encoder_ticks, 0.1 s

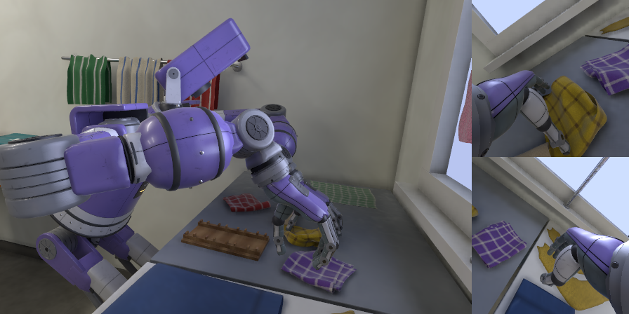R joints 133 78 -85 122 -110 74 -131, 514 -303 894, 0 0 -100, 100 -5 0, 45, tips 15 17 124, 21 77 126, 4 77 125, -13 77 122. L joints 136 28 -111 116 43 -68 102, 557 8 798, 13 -9 -99, -99 4 -13, 96, tips 17 25 118, 21 -107 123, 4 -104 125, -13 -102 122. Torso joints 260. Base. Camera 503 -798 1157, -22 95 -21, 97 23 6
3557,2934,1085,3436,794,2891,559,45,15,17,124,21,77,126,4,77,125,-13,77,122,3597,2370,785,3363,2539,1271,3205,96,17,25,118,21,-107,123,4,-104,125,-13,-102,122,260,0,0,2048

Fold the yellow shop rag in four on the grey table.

3560,2934,1088,3435,797,2894,558,45,15,17,124,21,77,125,4,77,125,-13,77,122,3608,2367,781,3352,2558,1285,3197,96,16,27,117,21,-106,124,4,-107,125,-13,-106,121,258,0,0,2048
